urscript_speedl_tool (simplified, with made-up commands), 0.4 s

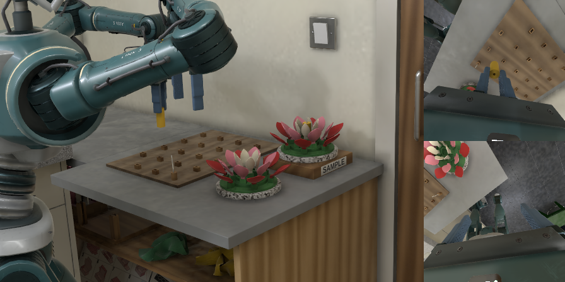R -69 324 1418, 0 100 0, 36 0 -93, 110. L -160 426 1785, -2 100 0, 33 0 94, 21. Base. Camera 1472, -2 28 96, 100 6 0

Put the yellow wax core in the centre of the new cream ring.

right: speedl(in_tool([0.000, 0.000, 0.000, 0.00, 0.00, 0.00]), a=5)
right: rq_move(0)
left: speedl(in_tool([-0.258, -0.071, -0.002, 0.00, 0.00, 0.00]), a=5)
left: rq_move(217)
set_base([0.000, 0.000, 0.000])
